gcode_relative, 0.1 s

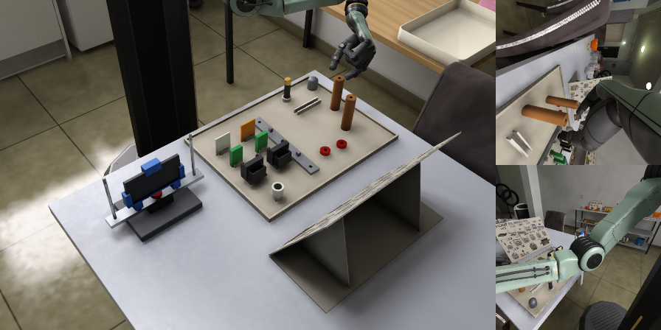R 222 590 911, 49 -63 -60, 79 61 2, 24, tips 20 27 148, 20 86 150, 8 53 89, -14 48 79. Base. Camera 1455 265 1778, -70 3 -71, 4 100 1

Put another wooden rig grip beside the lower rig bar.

G91 G1 X0.2 Y0.0 Z1.6 A0.0 B0.0 C0.0 S23.5
